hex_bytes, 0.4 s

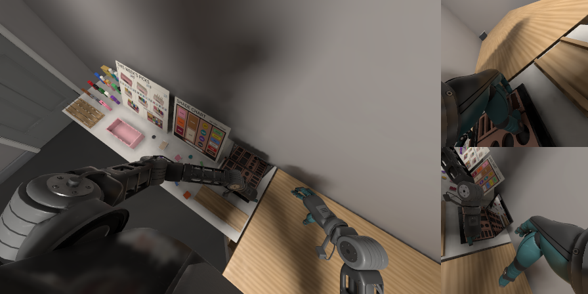R 317 633 -10, -1 100 1, -18 -1 98, 96, tips 15 -12 123, 21 106 124, 4 106 125, -13 107 122. L 153 891 52, 6 99 8, -83 0 56, 28, tips 15 -17 106, 16 -75 106, 6 -45 63, -10 -43 56. Base. Head 35 69. Camera 896, 0 93 36, 100 0 0

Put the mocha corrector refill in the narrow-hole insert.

8008008008008008000008008008008008008008008008008008008007F380877E800800800B2E8008008007FF7F580C80080D83A800814834800800800800800
